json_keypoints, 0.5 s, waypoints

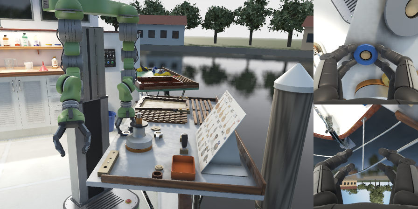R 554 -494 151, 54 -31 -79, 50 87 0, 54, tips 18 -35 146, 18 35 147, -18 35 147, -18 -35 147. L 319 -41 17, 0 -1 -100, 51 86 -1, 37, tips 19 27 146, 18 -26 146, -18 -27 147, -18 27 146. Base. Camera 1275 -889 549, -63 73 -28, 75 66 2
{"right": {"points": [489.3, -457.4, 245.0, 535.4, -526.3, 150.7, 572.1, -462.1, 150.7], "thumb": [18.4, -34.9, 146.3], "index": [18.4, 35.0, 146.9], "middle": [-18.4, 34.7, 146.6], "ring": [-18.4, -34.6, 146.8]}, "left": {"points": [318.9, -40.5, 137.0, 333.4, -16.7, 16.8, 304.3, -65.8, 17.2], "thumb": [18.6, 27.0, 146.4], "index": [18.4, -26.1, 146.2], "middle": [-18.4, -27.1, 146.5], "ring": [-18.4, 27.3, 146.1]}, "base": [0.0, 0.0, 0.000]}

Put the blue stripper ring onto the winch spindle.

{"right": {"points": [489.5, -457.2, 245.1, 535.5, -526.2, 150.7, 572.3, -461.7, 150.8], "thumb": [18.4, -35.0, 146.3], "index": [18.4, 35.3, 146.9], "middle": [-18.4, 34.9, 146.6], "ring": [-18.4, -34.8, 146.8]}, "left": {"points": [322.2, -41.9, 171.5, 332.2, -25.7, 51.4, 312.0, -59.7, 51.6], "thumb": [18.6, 11.0, 141.4], "index": [18.4, -5.1, 139.1], "middle": [-18.4, -4.1, 138.5], "ring": [-18.4, 5.3, 139.1]}, "base": [-0.1, 0.0, 0.000]}
